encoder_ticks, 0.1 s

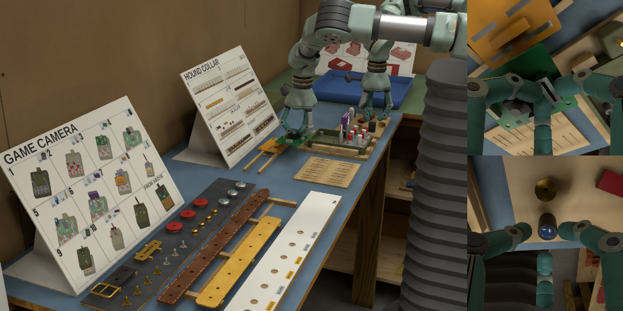R joints 93 38 -115 128 -127 84 11, 373 -161 67, 0 0 -100, -55 -83 0, 31, tips 0 -24 147, 21 11 147, -20 12 147. L joints 98 12 -125 81 -97 69 -51, 547 75 56, 2 3 -100, -11 -99 -3, 8, tips 0 17 132, 8 -7 130, -5 -6 131. Torso joints 428. Base. Camera 70 1642 663, 37 -85 -38, -92 -40 0
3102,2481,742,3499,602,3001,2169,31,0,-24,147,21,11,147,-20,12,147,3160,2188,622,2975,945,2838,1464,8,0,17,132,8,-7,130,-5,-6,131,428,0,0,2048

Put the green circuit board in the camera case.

3103,2484,732,3497,600,2991,2133,31,0,-23,147,21,11,147,-21,12,147,3173,2112,641,3031,921,2852,1638,0,0,7,126,2,-2,124,-1,8,124,428,0,0,2048
